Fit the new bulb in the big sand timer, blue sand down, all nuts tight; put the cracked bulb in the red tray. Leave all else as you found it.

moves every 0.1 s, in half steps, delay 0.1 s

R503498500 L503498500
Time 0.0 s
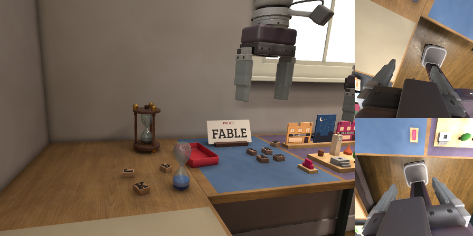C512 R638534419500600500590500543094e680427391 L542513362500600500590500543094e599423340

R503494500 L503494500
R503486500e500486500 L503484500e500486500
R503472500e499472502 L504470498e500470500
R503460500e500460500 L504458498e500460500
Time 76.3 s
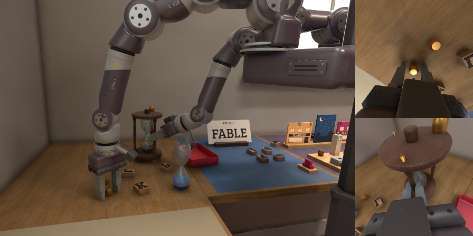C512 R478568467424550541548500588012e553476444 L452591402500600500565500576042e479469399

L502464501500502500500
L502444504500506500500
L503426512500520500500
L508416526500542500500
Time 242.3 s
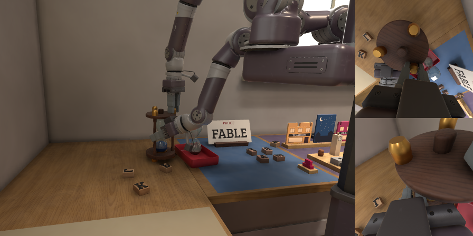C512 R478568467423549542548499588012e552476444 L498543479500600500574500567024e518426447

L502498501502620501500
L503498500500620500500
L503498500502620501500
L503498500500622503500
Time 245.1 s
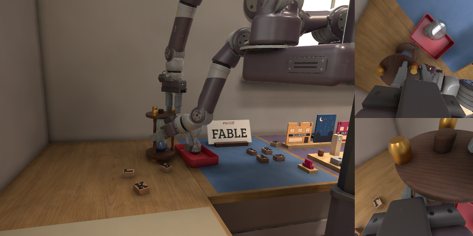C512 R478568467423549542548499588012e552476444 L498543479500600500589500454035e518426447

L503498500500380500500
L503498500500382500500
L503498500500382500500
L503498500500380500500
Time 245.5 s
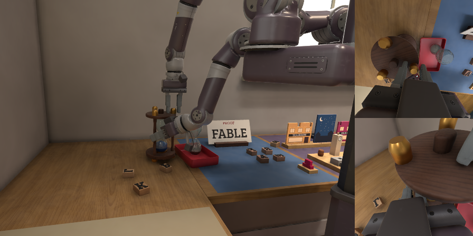C512 R478568467423549542548499588012e552476444 L498543479500600500592500540035e518426447

L503498500501380498500
L503498500501380498500
L503498500500380500500
L503498500500380500500
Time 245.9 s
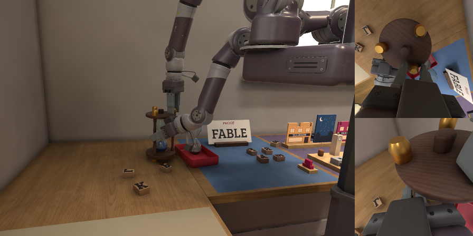C512 R478568467423549542548499588012e552476444 L498543479500600500525500597035e518426447

L503498500500380500500
L503498500501380498500
L503498500501380498500
L503498500500380500500
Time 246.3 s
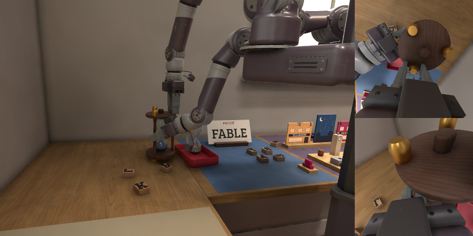C512 R478568467423549542548499588012e552476444 L498543479500600501440500580035e518426447

L503498500500380500500
L503498500500378500500
L503498500500380500500
L502498501500386500500
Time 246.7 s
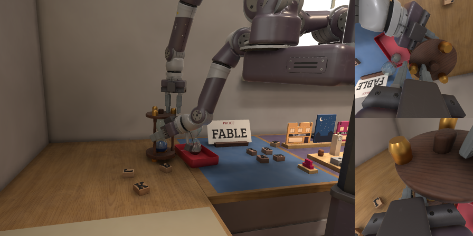C512 R478568467423549542548499588012e552476444 L498543479500600500400500503035e518426447

L503498500500418500500
L503498500500450500487
L503498500500478500500
L503498500500492500500
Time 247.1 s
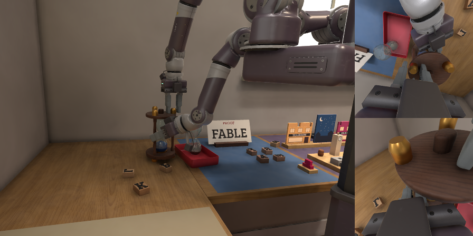C512 R478568467423549542548499588012e552476444 L498543479500600500408500460035e518426447

hold
L503498500
hold
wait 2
L503498500500550500500
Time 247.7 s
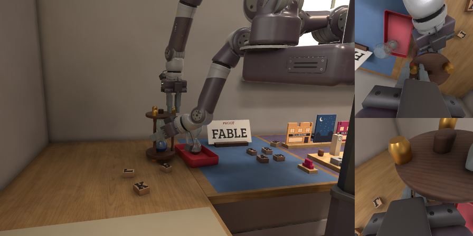C512 R478568467423549542548499588012e552476444 L498543479500600500408500460024e518426447

L503498500500600500500
L503498500502620501500
L503498500502620501500
L503498500499620502500
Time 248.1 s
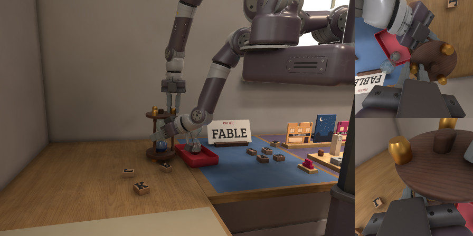C512 R478568467423549542548499588012e552476444 L498543479500600501408500539024e518426447

L502498501499620502500
L502498501502618501500
L503498500502620501500
L503498500502620501500
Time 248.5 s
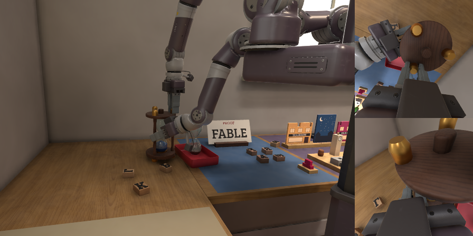C512 R478568467423549542548499588012e552476444 L498543479500600500472500596024e518427447

L502498501502622501500
L502498501500618503500
L502498501500618503500
L503498500500620500500
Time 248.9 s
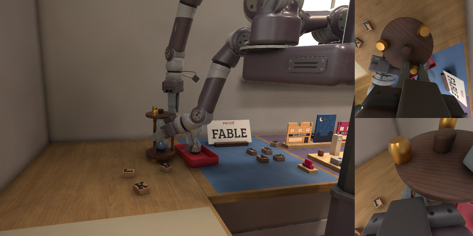C512 R478568467423549542548500588012e552476444 L498543479500600500558500581024e518427447

L501498498500620500500
L503498500502620501500
L503498500500620503500
L503498500500620503500
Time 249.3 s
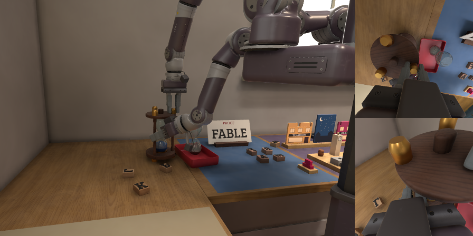C512 R478568467423549542548499588012e552476444 L498543479500600501600500506024e518427447

L502498501499622502500
L503498500499620502500
L503498500500620503497
L503498500502622501497
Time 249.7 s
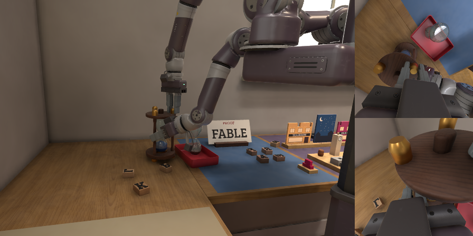C512 R478568467424549542548499588012e552476444 L498543479500600500567500426024e518427447

L503498500500622500500
L503498500500622503500
L502498501502622504500
L502498501502622501500
